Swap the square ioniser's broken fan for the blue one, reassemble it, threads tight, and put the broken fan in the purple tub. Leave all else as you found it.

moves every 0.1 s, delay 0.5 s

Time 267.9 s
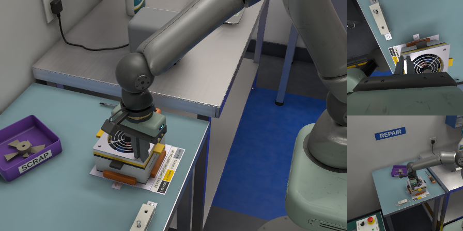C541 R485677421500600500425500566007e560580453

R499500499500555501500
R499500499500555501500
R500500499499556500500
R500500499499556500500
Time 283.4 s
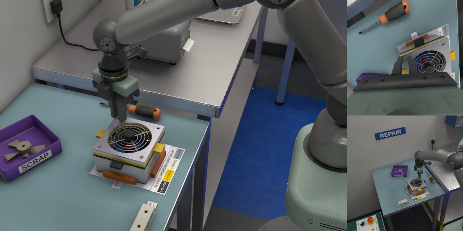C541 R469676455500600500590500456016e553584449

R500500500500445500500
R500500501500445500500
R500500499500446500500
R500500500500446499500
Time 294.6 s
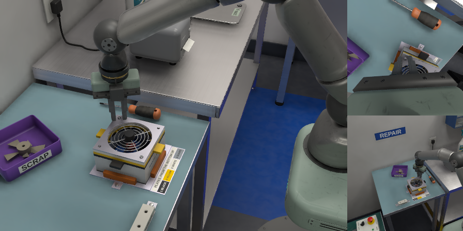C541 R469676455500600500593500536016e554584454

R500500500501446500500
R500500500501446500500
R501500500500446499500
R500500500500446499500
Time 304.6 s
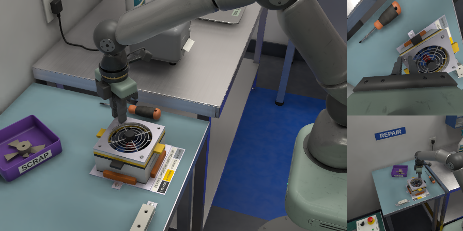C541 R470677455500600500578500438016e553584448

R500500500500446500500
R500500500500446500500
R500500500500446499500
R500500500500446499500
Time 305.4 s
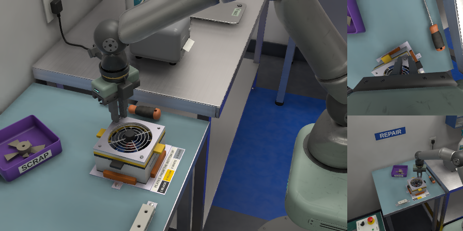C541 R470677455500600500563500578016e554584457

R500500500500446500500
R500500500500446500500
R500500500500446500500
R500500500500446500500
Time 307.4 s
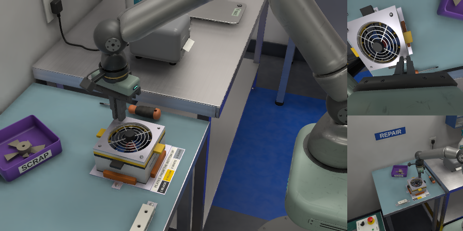C541 R469677455500600500426500568007e553587469

R500500500500555500500
R500500500500555500500
R500501500500555500500
R500501500500555500500
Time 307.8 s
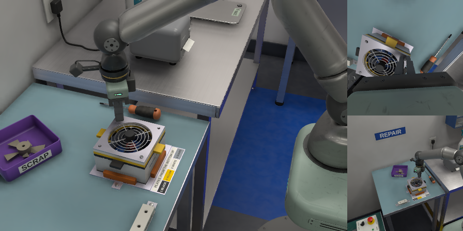C541 R469677455500600500501500600007e554585462

R500501500500555500500
R500501500500555500500
R500501500500555500500
R500501500500555500500
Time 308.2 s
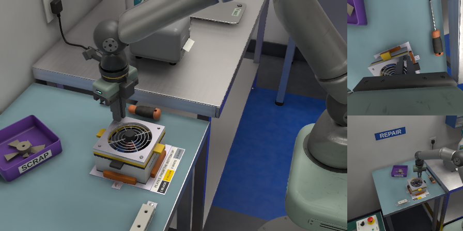C541 R470677455500600500574500567007e554584457

R500501500500555500500
R500501500500555500500
R500501500500551500500
R500501500500532500500
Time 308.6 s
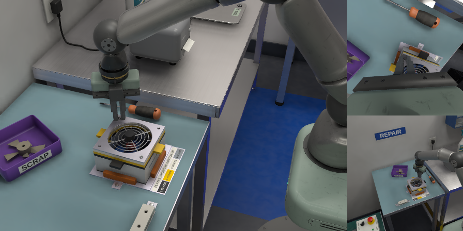C541 R470677455500600500600500500007e553584453

hold
R500501500500502500500
hold
R500501500500500500510
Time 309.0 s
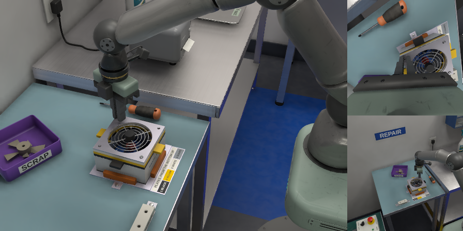C541 R469677455500600500561500421008e553584446

R500501500500500500509
hold
hold
R500499501
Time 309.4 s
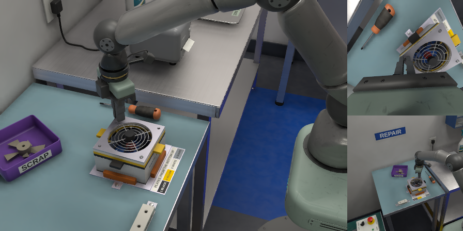C541 R469677455500600500553500415007e553584445

R503492506
R507485514
R513493526
R517506535
R515514533
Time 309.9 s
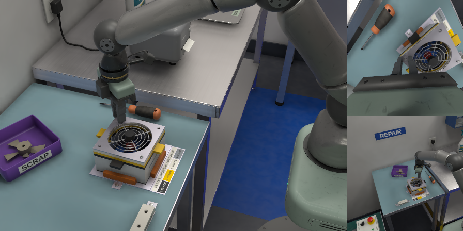C541 R469677455500600500553500415016e553585445

R511515524500497500500
R506510512500484500500
R502503504500471500500
R500500500501465500500
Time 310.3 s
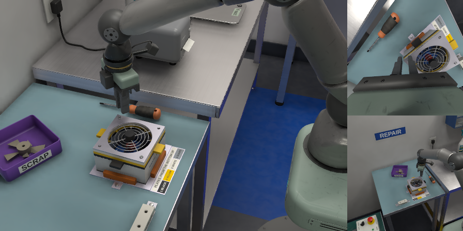C541 R473673461500600500553500415016e556582448

R499500500501466500500e502499510
R500500500500479500500
R500500500
hold
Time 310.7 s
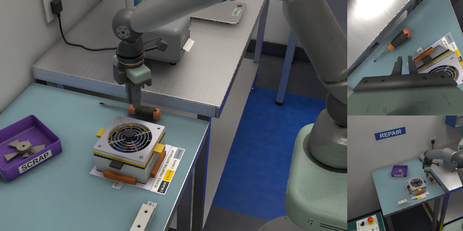C541 R478679472500600500566500425016e557581453

hold
hold
hold
hold
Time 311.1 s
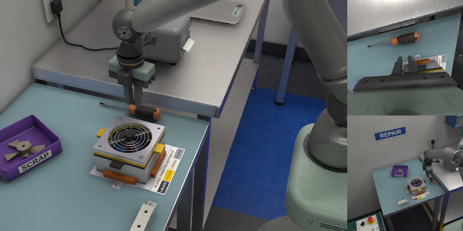C541 R478679472500600500590500456016e558581456

R500500500500480500522
R500500500500460500500
R500500501500454500500
R500500500500454500500
R500500500500454500500
R500500500500453500500
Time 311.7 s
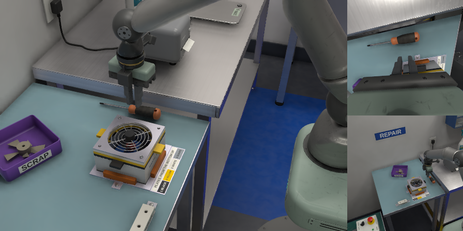C541 R478679472500600500590500456016e558581456

R500500500500453500500
R501500501500457500500
R506502505502469502500
R511505510503482505500
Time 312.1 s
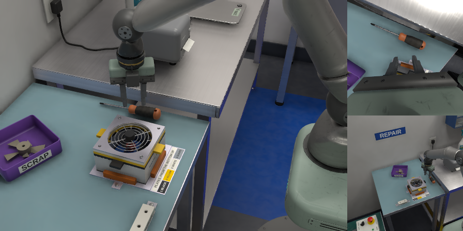C541 R478679472500600500598500520038e559581460

R515505513504488507500
R515506514504490507500
R514505513503490507500
R512505511503491506500
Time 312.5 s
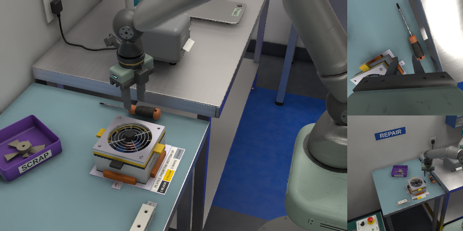C541 R478679472499600500558500581038e561581464

R508503507502495504500
R502501502501498501500
hold
hold
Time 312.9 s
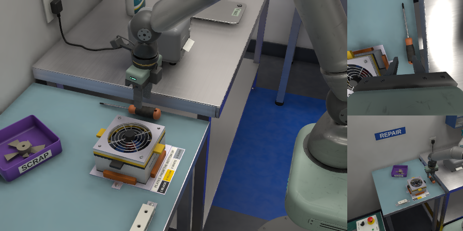C541 R484681477490599505543500590038e567577465

hold
hold
hold
R500511500
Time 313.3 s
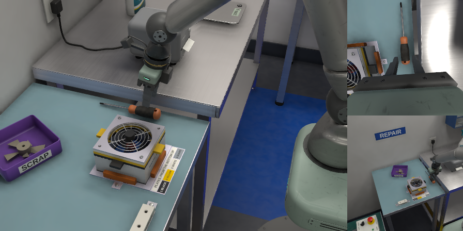C541 R487683480483598506534500594038e571575465

R500522500500501500500
R499526500
R500524500
R500519500
R500513500
R500506500
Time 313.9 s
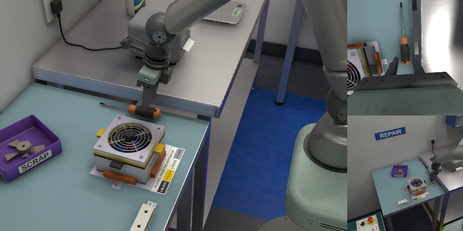C541 R487686480484598506535500594038e569576466

hold
hold
R500500500499500500462
hold
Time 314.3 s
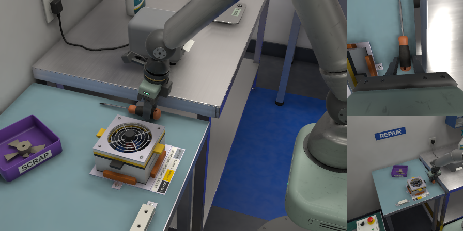C541 R487695480484598507535500594038e564579467

hold
hold
hold
hold
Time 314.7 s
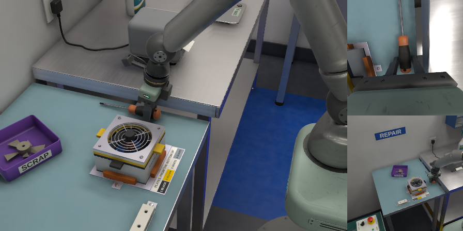C541 R487696480484598506535500594036e564579467

R500486500
R500472499
R500466498498502500500
R500467497496504499500
R501470495492508498500
R501472492488511497500
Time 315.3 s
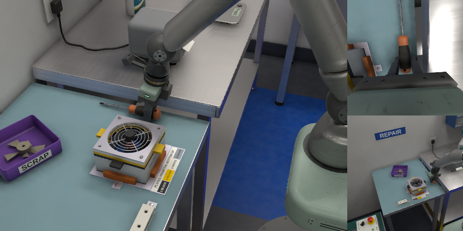C541 R487696480484599506535500594030e565578467

R500474492486512497500
R500474491486512497500
R500473491486512497500
R500473491486512497500
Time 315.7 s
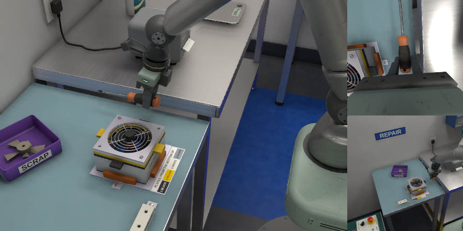C541 R487681479485599502540504592030e572575466

R500473491486512497500
R500473491486513497500
R500474492486513496500
R499474491486512496500
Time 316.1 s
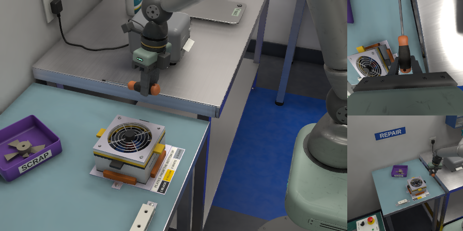C541 R487669475488598484556520580030e575574467

R499475490486512497500
R500476489487512497500
R499477487487512497500
R499478486486512497500
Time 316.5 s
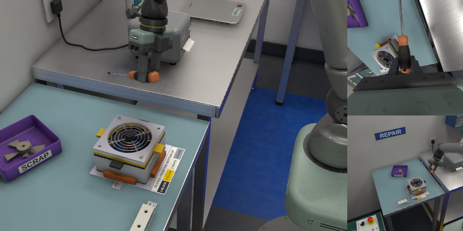C541 R487659472488594468569531565030e577573468

R499480485486512497500
R499483484486513497500
R498484482486513497500
R499485481486512497500
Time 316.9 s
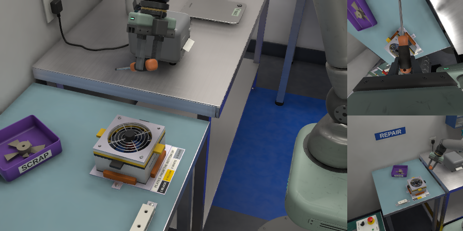C541 R487647467485586452582538543030e578573469

R498487480487512497500
R498488479487512497500
R499490477486512497500
R498492477486512497500
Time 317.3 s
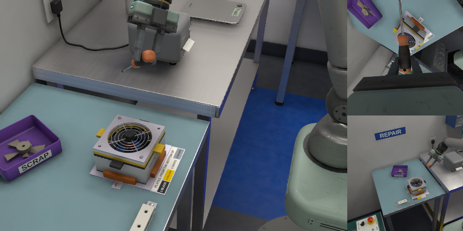C541 R486638460477574437590541515030e582571467

R498493476487512497500
R498495474487513497500
R499496473486513497500
R498497474486512497500
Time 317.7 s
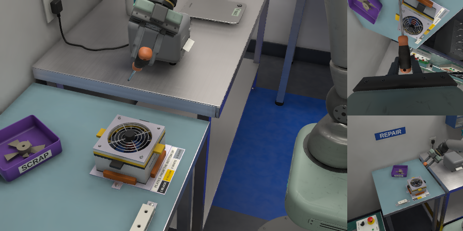C541 R486632451468561428593537490030e587569464

R498497474487512497500
R498497473487512497500
R498497473487512497500
R498498475487512498500
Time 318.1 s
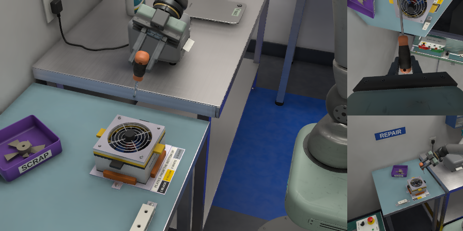C541 R485629439456547424590527465030e592567460

R499502478488511498500
R499507483490509498500
R499514490494506498500
R500519496
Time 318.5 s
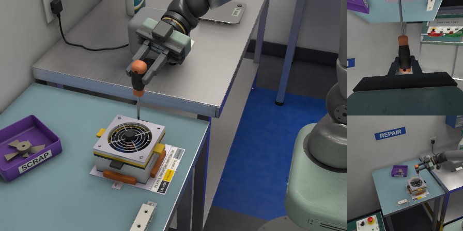C541 R484628427444534425582514445030e596566455

R500513499
hold
hold
hold
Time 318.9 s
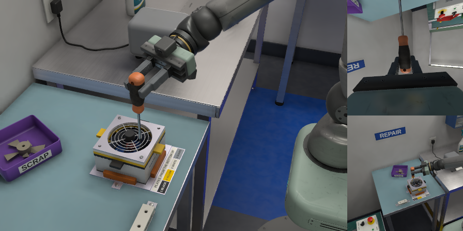C541 R483630419433523429573501432030e597566453

hold
hold
hold
R500503500
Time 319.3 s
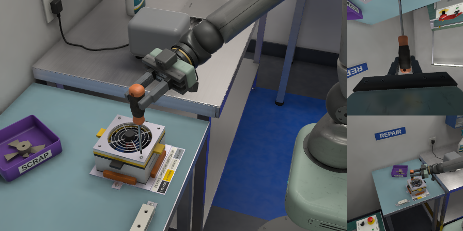C541 R483634418433523430572500431030e595566454

R500506500
R499506500
R500504500
R500504500
R500504500
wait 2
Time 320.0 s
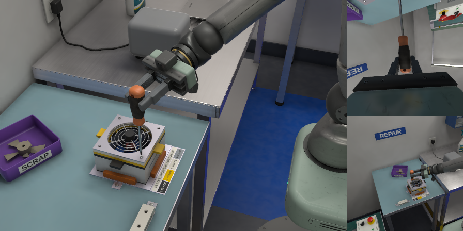C541 R483636418433523430572500431030e593567455

R499503500500505500500
R499503500500510500500
R499503500500512500500
R498502501500512500500
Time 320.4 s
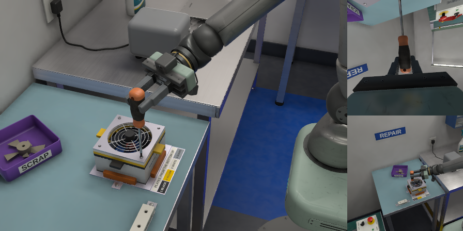C541 R483637418433523430572500431030e593567455

R498502501500512500500
R499502501500512500500
R499502501500511500500
R499502501500510499500
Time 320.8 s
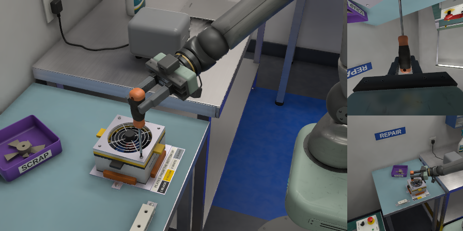C541 R483637418426523437565500424030e595566453

R499502501500511499500
R499502501500510500500
R499502501499506499500
R499502501499503499500
